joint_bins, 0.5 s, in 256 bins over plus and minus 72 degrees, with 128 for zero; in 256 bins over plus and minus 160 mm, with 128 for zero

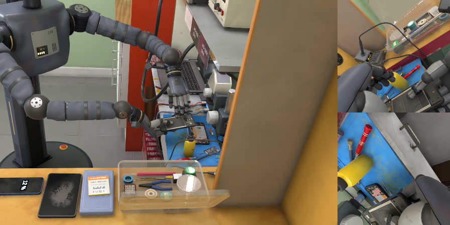R joints 60 3 -68 59 -123 31 -12, 701 164 852, 53 84 9, 16 1 -99, 0, tips 16 39 123, 19 56 126, 3 52 125, -12 48 120, -28 50 109. L joints 70 40 -62 80 71 -55 -2, 691 190 909, 15 -6 -99, -81 57 -16, 80, tips 15 1 124, 21 -95 126, 4 -95 125, -13 -94 121, -28 -95 107. Torso joints 610. Camera 1371 -853 1711, -47 69 -55, 78 61 10

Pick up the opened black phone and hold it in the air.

128 128 128 128 128 128 128 0 127 128 129 128 127 128 128 129 128 128 128 128 128 128 128 129 128 129 128 129 127 127 211 128 129 128 128 127 128 128 134 126 128 131 128 128 128 128 128
